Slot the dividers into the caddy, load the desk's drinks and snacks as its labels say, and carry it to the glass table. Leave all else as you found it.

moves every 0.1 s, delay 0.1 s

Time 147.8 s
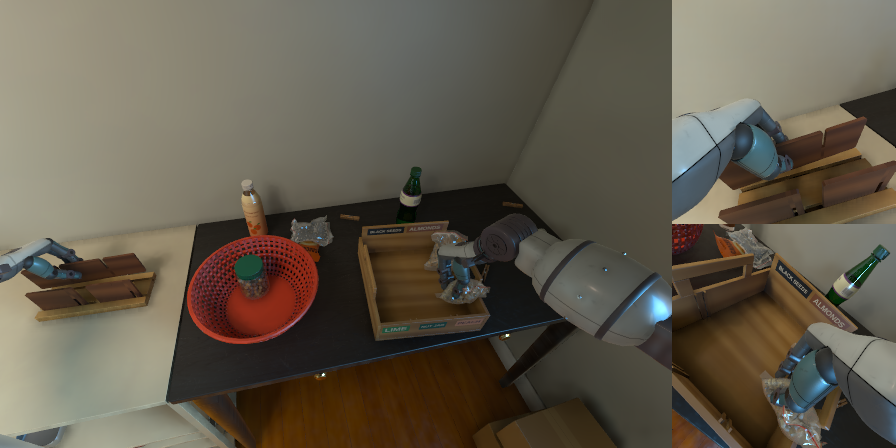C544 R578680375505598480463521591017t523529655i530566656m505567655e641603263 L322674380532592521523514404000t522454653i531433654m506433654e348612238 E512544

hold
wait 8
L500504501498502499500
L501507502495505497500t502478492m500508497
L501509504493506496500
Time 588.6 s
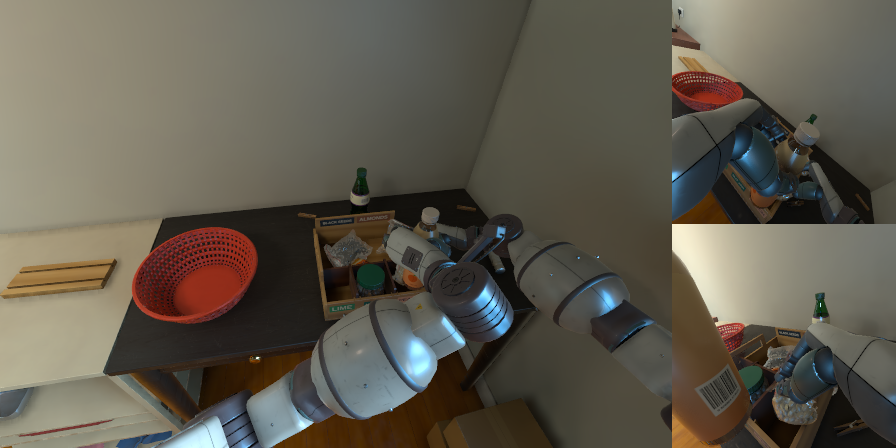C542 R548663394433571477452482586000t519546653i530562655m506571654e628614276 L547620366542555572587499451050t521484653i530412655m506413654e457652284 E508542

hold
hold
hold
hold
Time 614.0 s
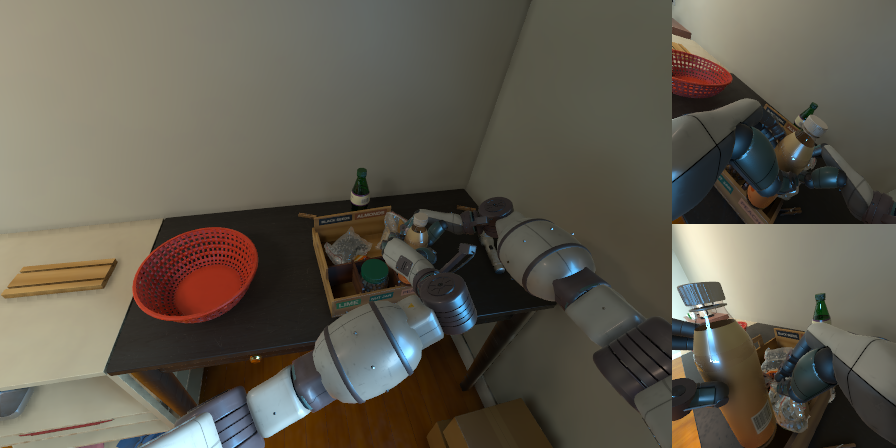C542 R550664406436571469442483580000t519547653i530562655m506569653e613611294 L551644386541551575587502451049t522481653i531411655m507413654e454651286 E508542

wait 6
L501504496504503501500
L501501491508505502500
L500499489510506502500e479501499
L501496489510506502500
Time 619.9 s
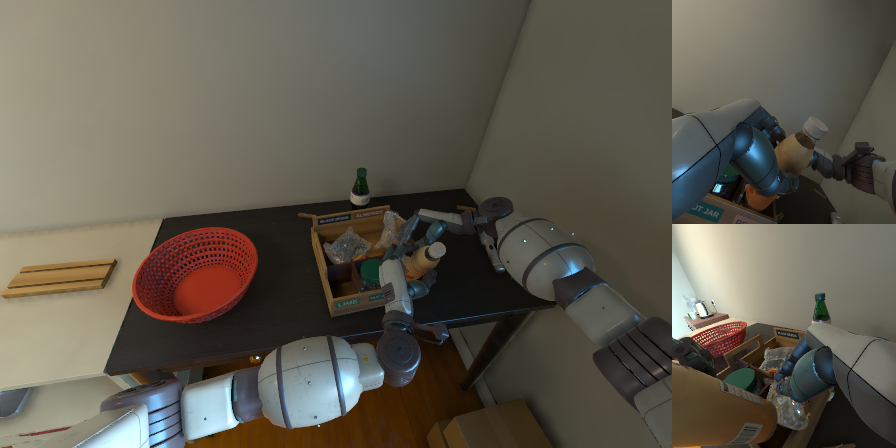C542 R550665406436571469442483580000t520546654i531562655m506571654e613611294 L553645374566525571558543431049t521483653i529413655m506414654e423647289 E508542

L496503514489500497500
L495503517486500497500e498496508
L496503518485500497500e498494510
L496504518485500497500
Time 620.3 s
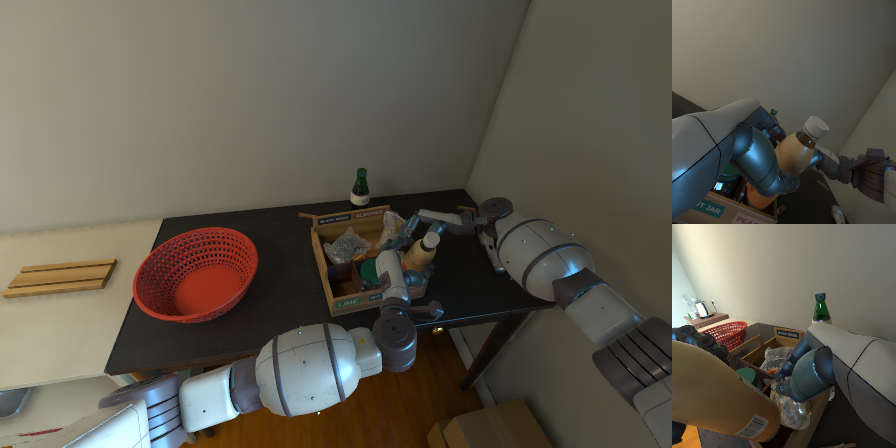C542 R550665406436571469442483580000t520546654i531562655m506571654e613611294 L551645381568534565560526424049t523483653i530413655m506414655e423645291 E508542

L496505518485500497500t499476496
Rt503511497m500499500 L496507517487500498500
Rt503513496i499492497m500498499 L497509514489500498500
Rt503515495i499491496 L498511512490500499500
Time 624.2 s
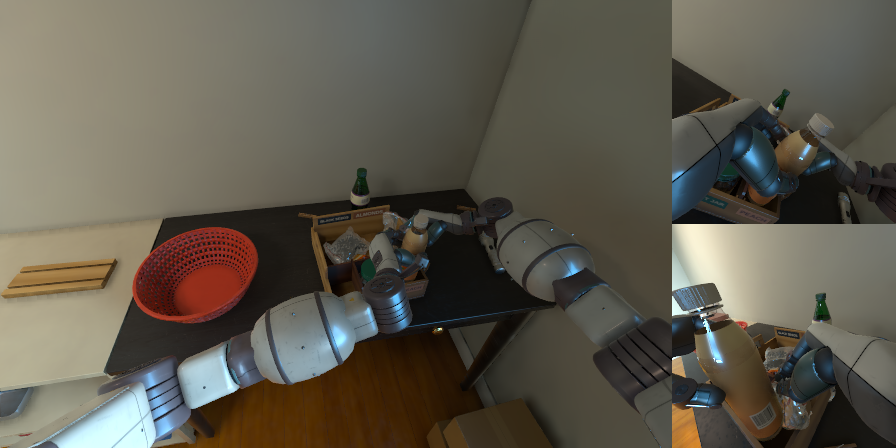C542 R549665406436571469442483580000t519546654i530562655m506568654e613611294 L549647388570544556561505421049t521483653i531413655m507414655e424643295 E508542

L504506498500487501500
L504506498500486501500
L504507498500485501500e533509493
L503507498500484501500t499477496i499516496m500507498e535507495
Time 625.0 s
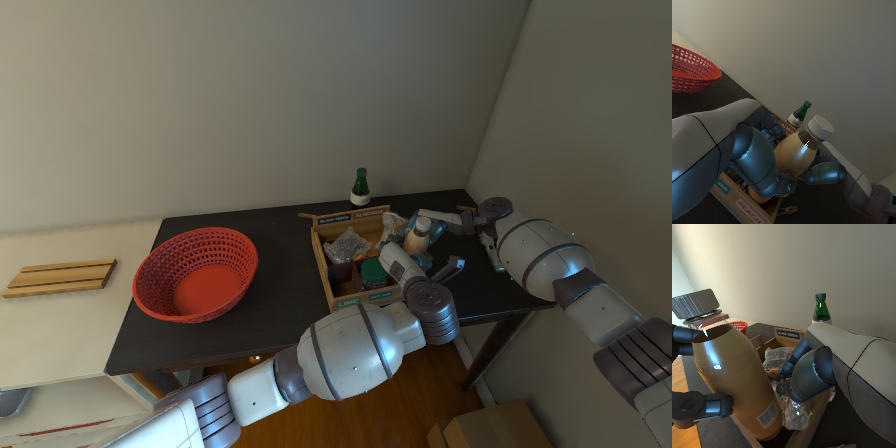C542 R549665406436571469442483580000t519546654i530562655m506568654e613611294 L551647387544545578586505449049t517483652i531413654m507413655e449649290 E508542

L501504500500491501500e520501498
L500504501t504476497
hold
hold
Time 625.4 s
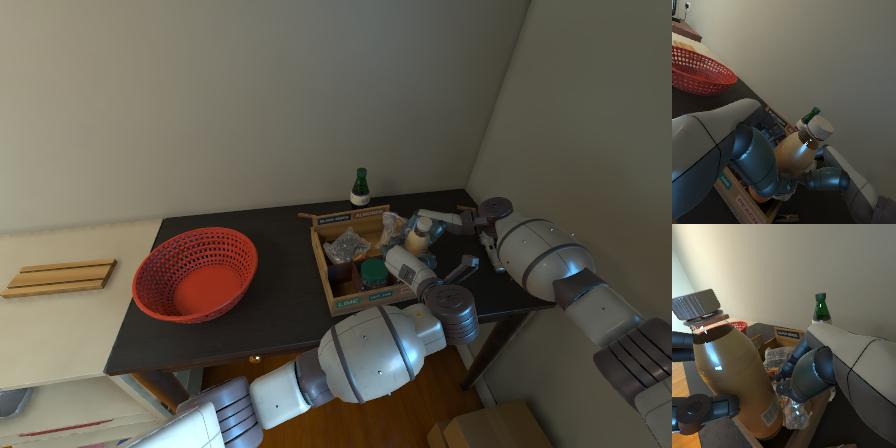C542 R549664406436571469442483580000t519546654i530562655m506568654e613611293 L551647386536545582590505457049t518483653i531413654m507413655e454649289 E508542

hold
hold
Lt504476497
hold
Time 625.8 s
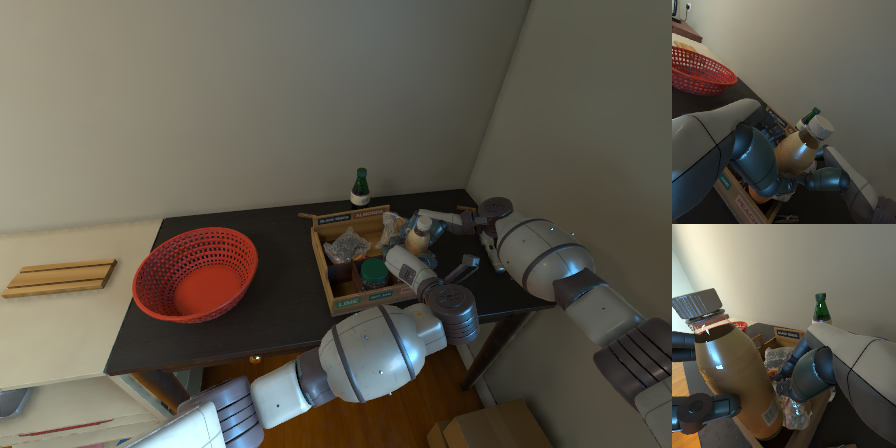C542 R549665406436571469442483580000t519546654i530562655m506568654e613611293 L551647386536545582590505457049t518483653i531413654m507413655e454649289 E508542

hold
hold
Lt505476497i498516496
hold
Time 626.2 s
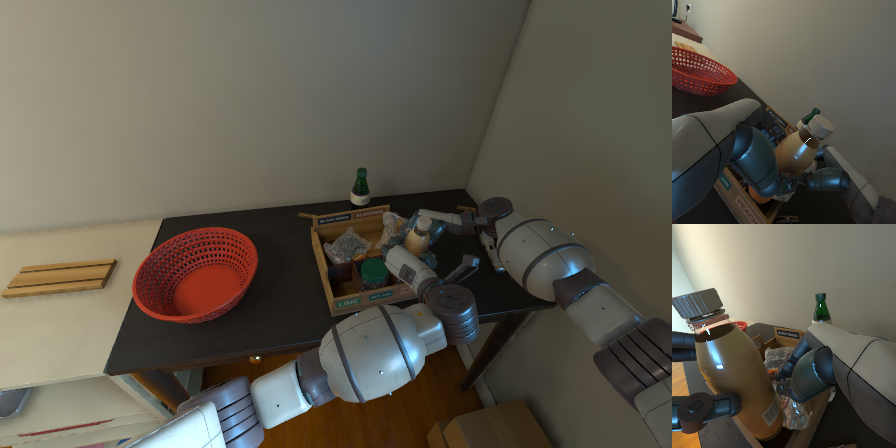C542 R549665406436571469442483580000t519546654i530562655m506568654e613611293 L551647386536545582590506458049t519483653i531413654m507413655e454649289 E508542

hold
hold
hold
hold
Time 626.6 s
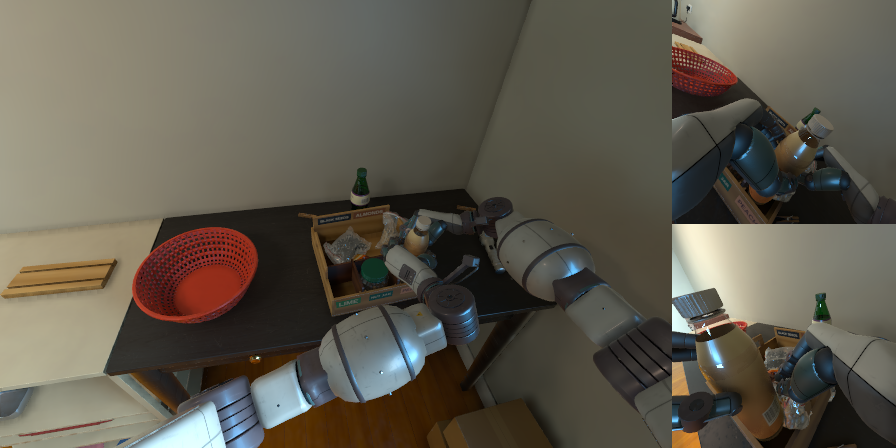C542 R549665406436571469442483580000t519546654i530562655m506568654e613611293 L551647387536545582590506458049t520483653i530413654m507414655e454649289 E508542

hold
hold
hold
hold
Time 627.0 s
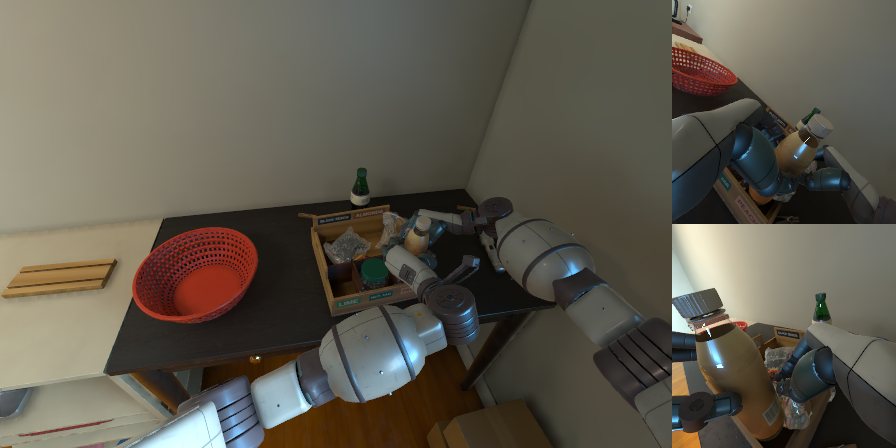C542 R549665406436571469442483580000t519546654i530562655m506568654e613611293 L551647387536545582590506458049t520483653i530413654m507414655e454649289 E508542

hold
hold
hold
Lt505476496
hold
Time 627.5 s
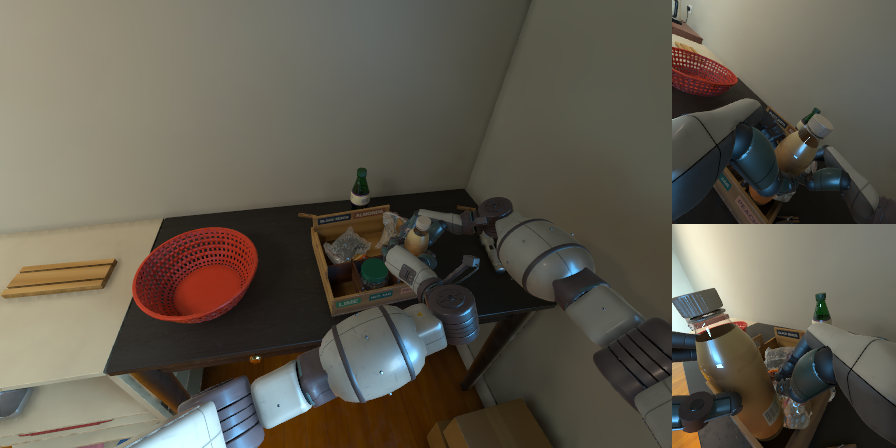C542 R549665406436571469442483580000t519546654i530562655m506568654e613611293 L551647387535545582590506458049t520483653i530413654m507414655e454649289 E508542

hold
hold
hold
hold
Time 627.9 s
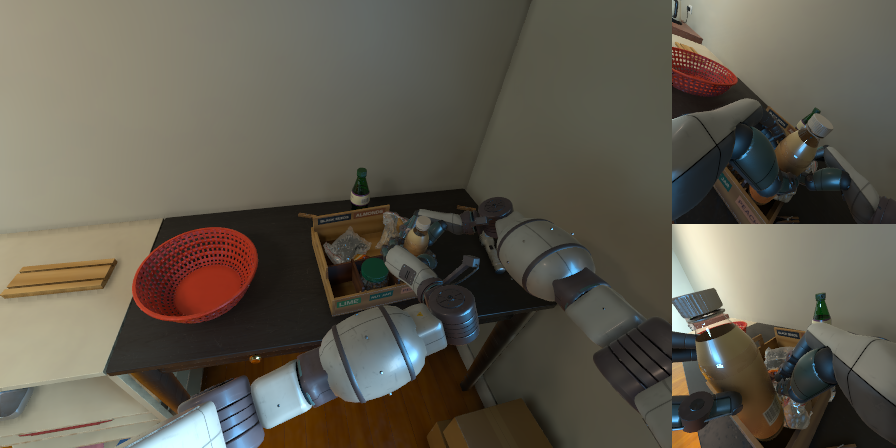C542 R549665406436571469442483580000t519547654i530562655m506568654e613611293 L551648387535545582590506458049t521483653i530413654m507414655e454649289 E508542

hold
hold
hold
L499497499500502498500
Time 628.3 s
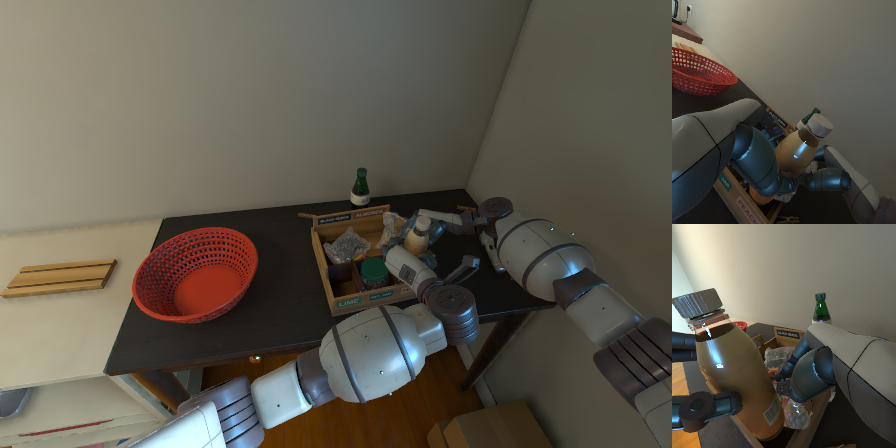C542 R549665406436571469442483580000t519547654i530562655m506568654e613611293 L551648387535545582590506458049t521483653i530413654m507414655e454649289 E508542

L498492498501504497500
L497488498501506497500
Rt504514496i499491497m500500499 L497486497501507497500
Rt503510497i500494498m500501500 L496489497500512498500e472497504
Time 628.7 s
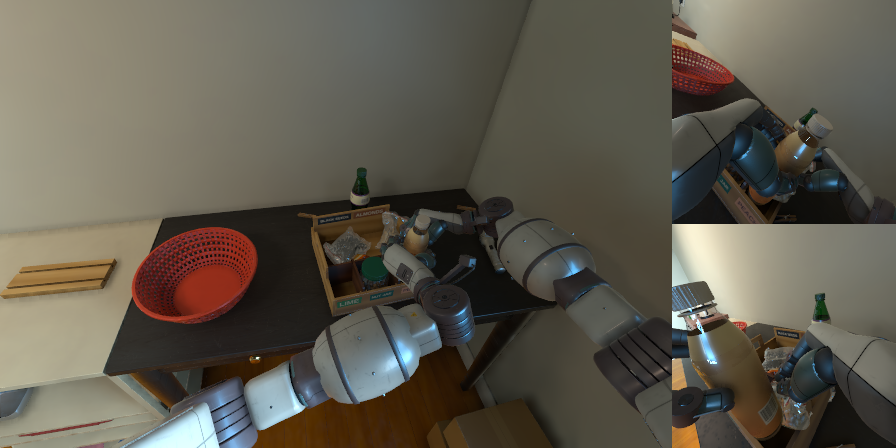C542 R550664406436571469442483580000t519547654i530562655m506568653e613611293 L550644385542543580588504452049t521483653i529413655m506414654e448649289 E508542

L496493497498517499500e462494506
L495496499497519499500e456491508
L495497500497520499500
L496498500497521500500
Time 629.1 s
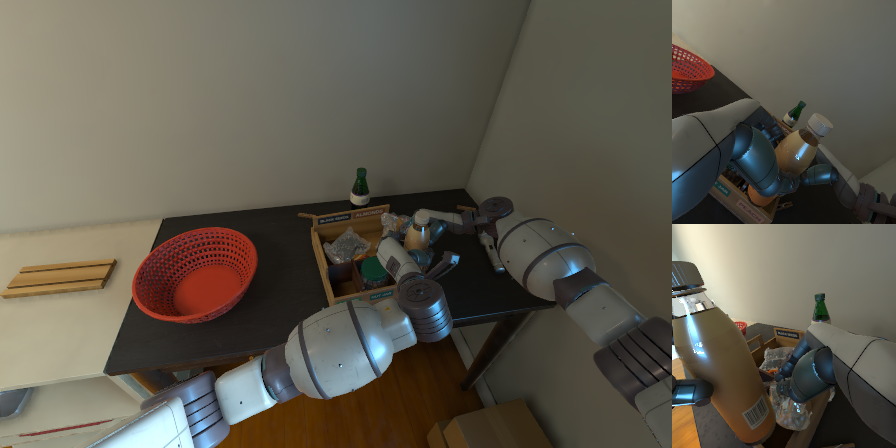C542 R550664406436571469442483580000t519546654i530561655m506570654e613611293 L550642384559544568575501434049t521483653i529413654m506414654e433646292 E508542

L497498500498521500500
L497499500498520500500e459481512
L497501500497520500500
L497503501498517499500
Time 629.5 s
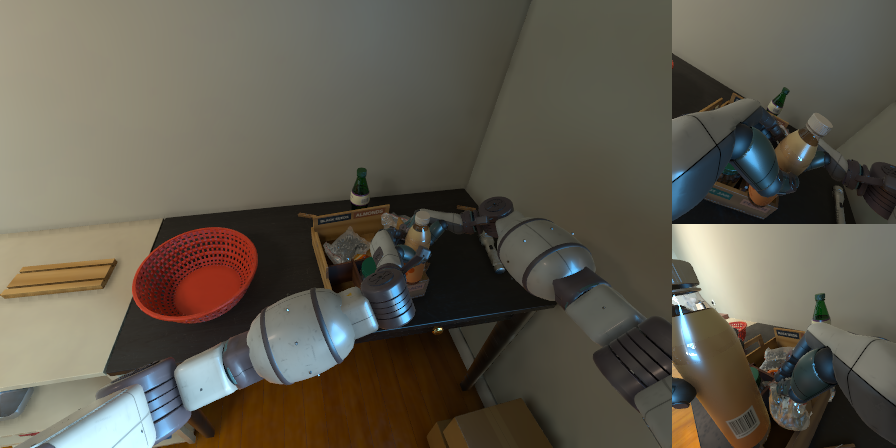C542 R550665406436571469442483580000t519546654i530561655m506570654e613611293 L550642384575547547554499416049t522483653i529413654m506414654e417640297 E508542

L497507501499513499500
L498510501500511500500
L499507501500510500500
L499505501e489491506
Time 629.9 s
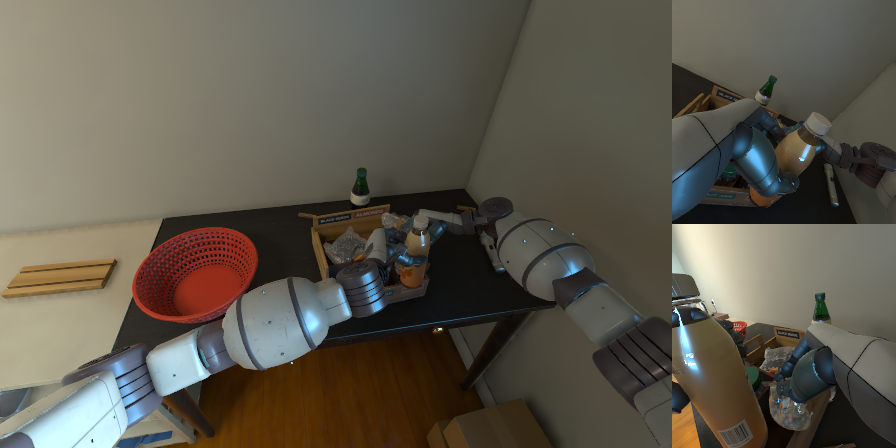C542 R550665406436571469442483580000t519546654i530561655m506570654e613611293 L549646383582547531537498407049t522483653i529413654m506414654e409635298 E508542

L499502500e495495504
Le498498502
hold
hold
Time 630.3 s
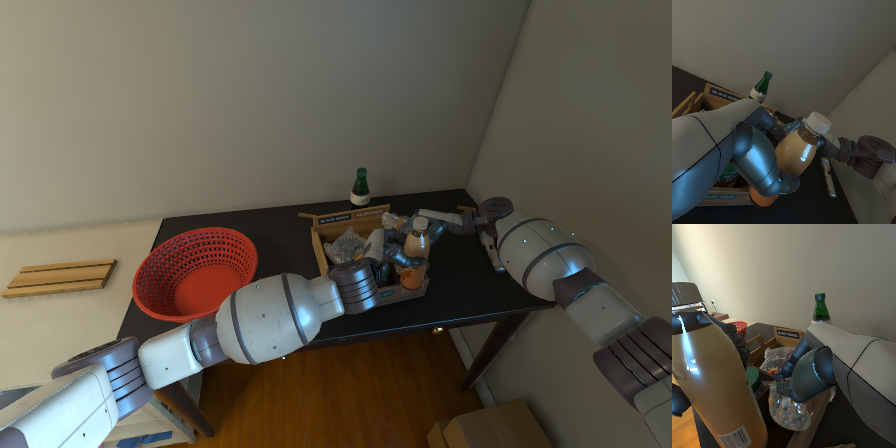C542 R550665406436571469442483580000t519546654i530561655m506570654e613611293 L549646383583547529534497406049t523483653i529413654m506415654e408634299 E508542

Lt501476496i500516496m499505498
hold
hold
hold
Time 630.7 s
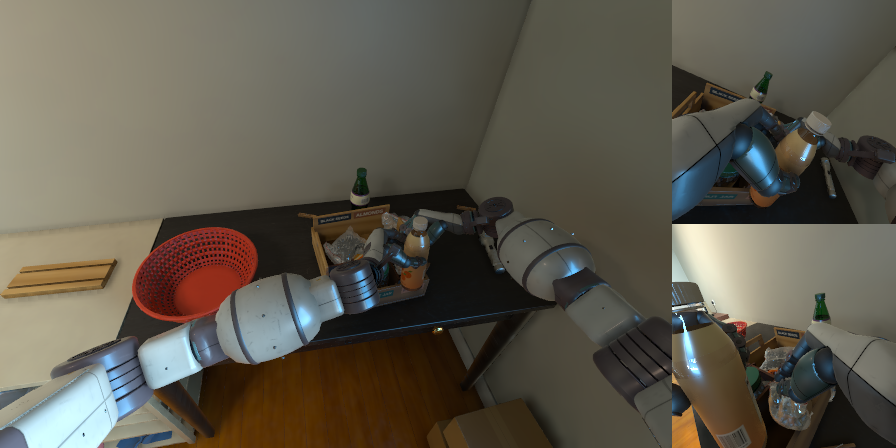C542 R550665406436571469442483580000t519546654i530561655m506570654e613611293 L549646383583547529534497406048t523483653i529413655m505415654e408634299 E508542

hold
hold
Lt499476496i500516496
hold
hold
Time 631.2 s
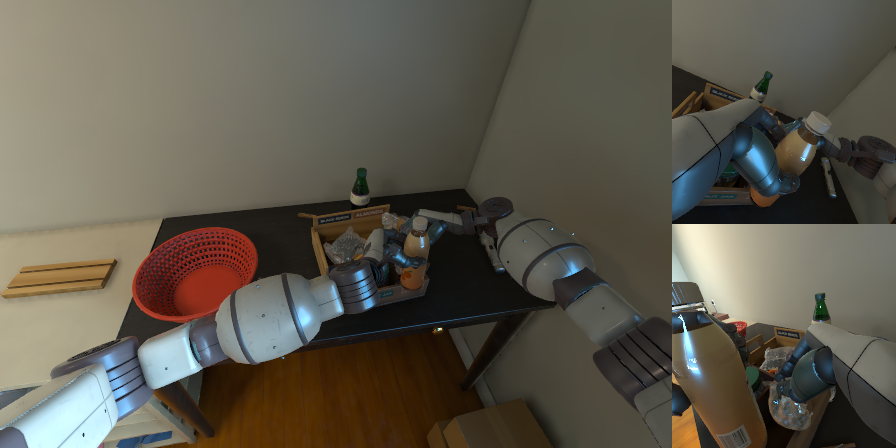C542 R550665406436571469442483580000t519546654i530561655m506570654e613611293 L549646383583547529534497406048t523483653i530413655m505415654e407634299 E508542

hold
hold
hold
hold
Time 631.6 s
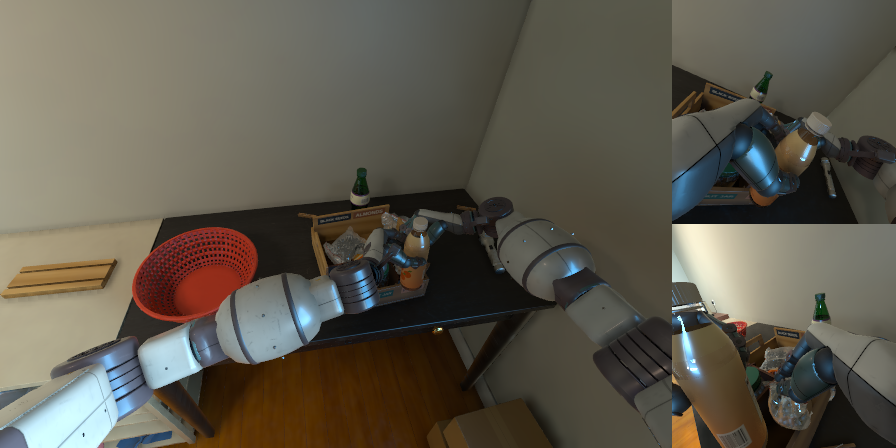C542 R550665406436571469442483580000t519546654i530562655m506570654e613611293 L549646383583547529534497406048t522483653i530413655m505415654e407634300 E508542

hold
hold
hold
hold
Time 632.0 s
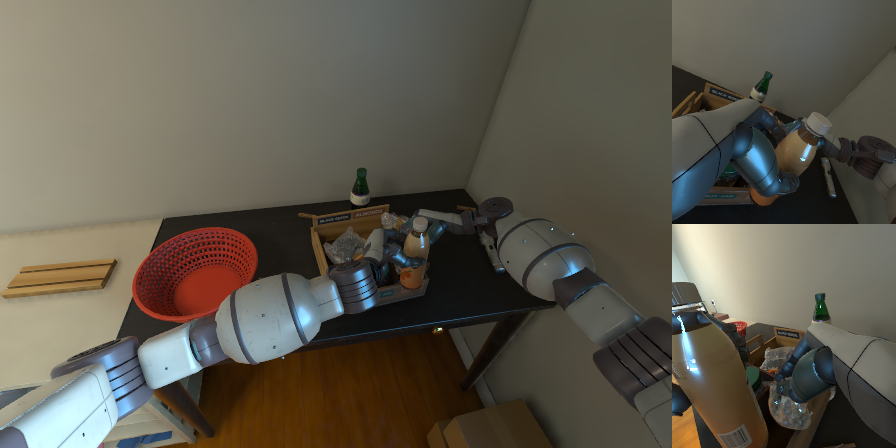C542 R550665406436571469442483580000t519546654i530562655m506570654e613611293 L549646383583547529534497406048t522483653i530413655m505415654e407634300 E508542

hold
Lt499476496m501505499
hold
hold
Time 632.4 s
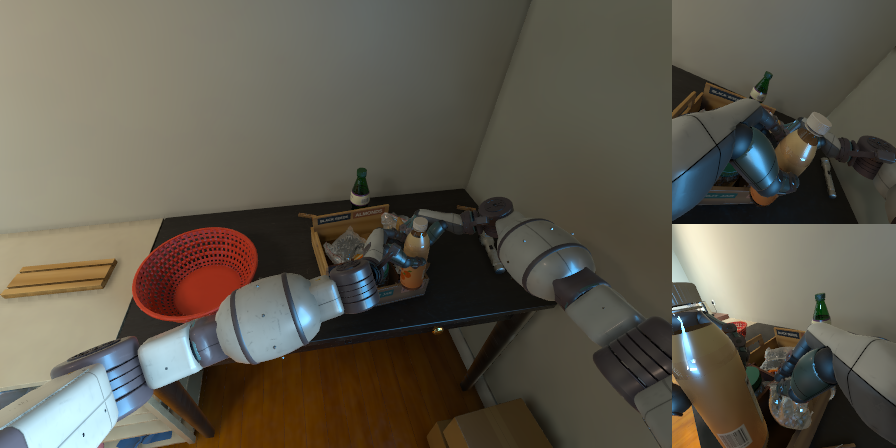C542 R550665406436571469442483580000t519546654i530562655m506570654e613611293 L549646383583547529534497406048t521483653i530413655m506415654e407634300 E508542

hold
hold
hold
hold
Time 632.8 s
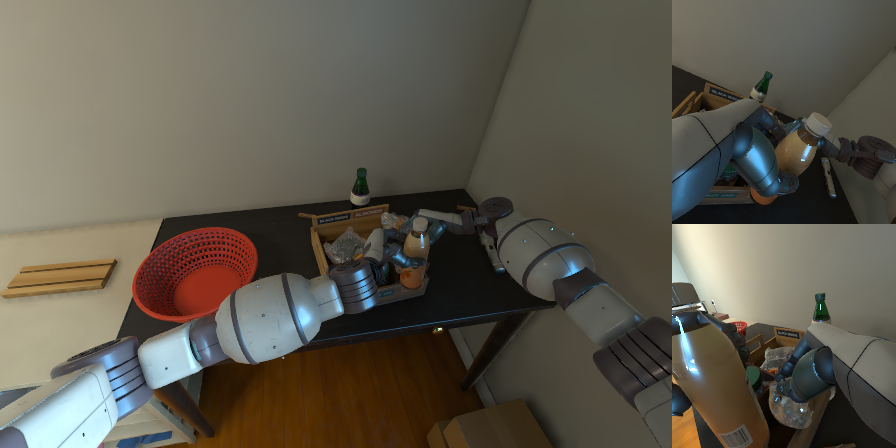C542 R550665406436571469442483580000t519546654i530561655m506570654e613611293 L549646383583547529534497406048t521483653i530413655m506414654e407634300 E508542

hold
hold
Rt503512497i499493498 L500502500t500473496i500518496m500507498
Rt504516495i499490496m500498499 L500504500t501471495i500519495
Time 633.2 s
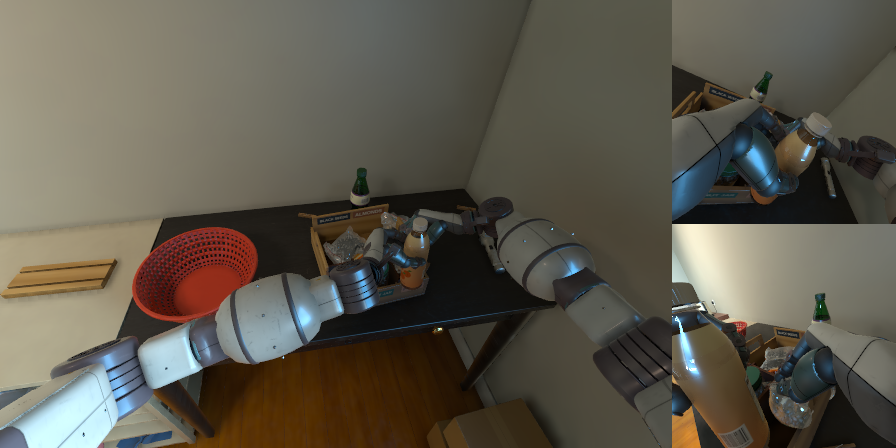C542 R550665406436571469442483580000t519546654i530561655m506570654e613611293 L549646383583547529534497406048t521483653i530413655m506414654e407634300 E508542

R500500503500501500500 Lt501470495i499520495
R500500506m500497499 Lm500508498
R500500508500502500500
R499500508500502500500
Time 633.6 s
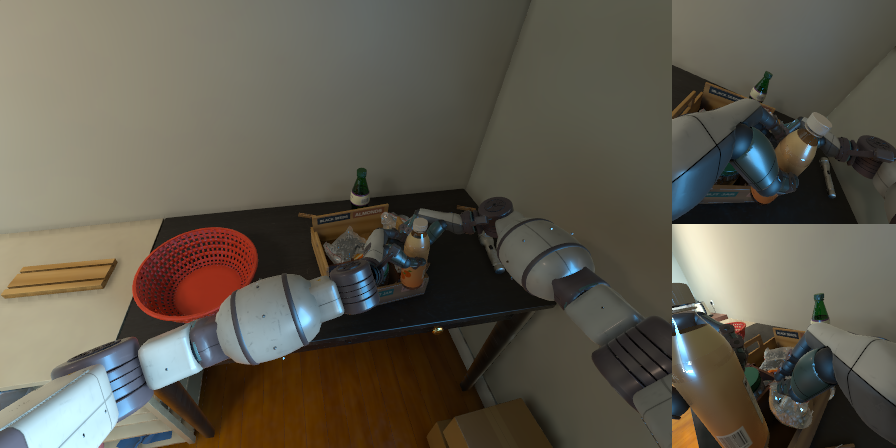C542 R550665407436570470443483580000t519548653i531563655m506570654e612611295 L549646383584547529534497406048t521482653i530413655m506415654e408634300 E508542

R500500508500503500500
R500500508t504516495i498488495
R500501508501502499500t505519493i498486494m500497498
R499502509501502499500t505522492i498484493m500496498
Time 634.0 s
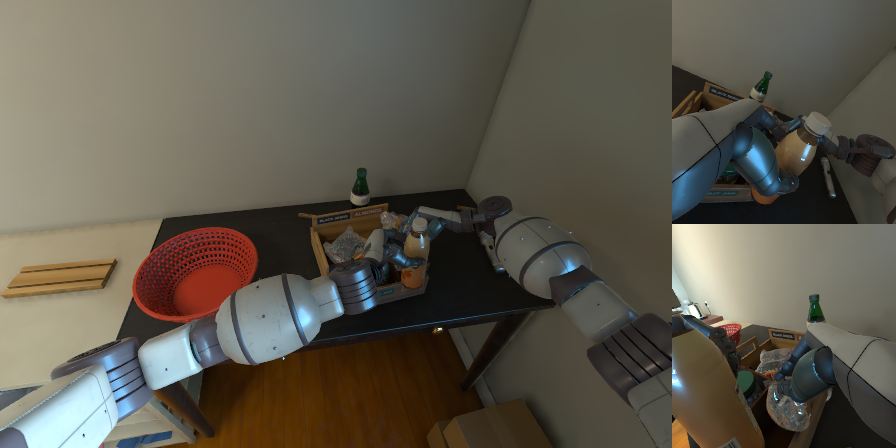C542 R549665410435570472446483582000t519548653i530563655m506569654e611610296 L549646383584547529534497406048t521482653i530413655m506415654e408634300 E508542

R500503509500503500500t505525491i499482493m500495498
R500504508t506528489i499480491m500494497
R500505508501502500500t505531487i496479490
R499505509501502500500i493481491
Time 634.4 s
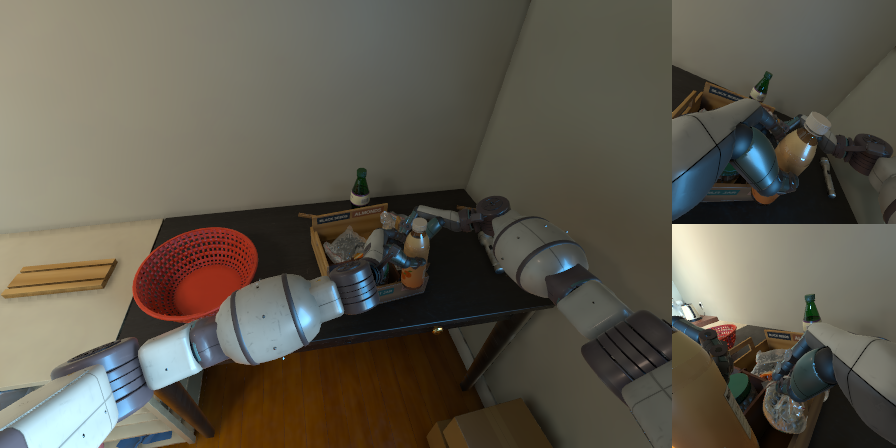C542 R549666413434570473448483584000t521548653i533562655m506567652e610611297 L549646383584547529534497406048t521482653i530413655m506415655e408634300 E508542

R500507509501502500500i497479490m501496498
R500507510501502500500e496497505
Re497497504
hold
